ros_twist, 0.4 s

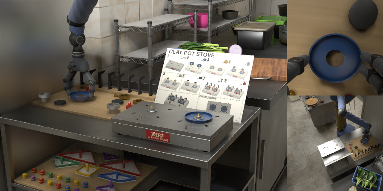R 748 -515 834, 0 0 -100, 45 89 0, 104, tips 0 -65 177, 15 62 178, -15 61 178. Base. Camera -1323 -909 1450, 96 4 -29, 4 -100 -2

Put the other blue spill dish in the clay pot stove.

twist: {linear: {x: -0.190, y: -0.200, z: 0.050}, angular: {x: 0.00, y: 0.00, z: 0.00}}
gripper: {position: 0.089}
thumb: {thumb_x: 0.000, thumb_y: 0.000, thumb_z: 0.000}
index: {index_x: 0.000, index_y: 0.000, index_z: 0.000}
middle: {middle_x: 0.000, middle_y: 0.000, middle_z: 0.000}
cmd_vel: {linear: {x: 0.000, y: 0.000}, angular: {z: 0.002}}
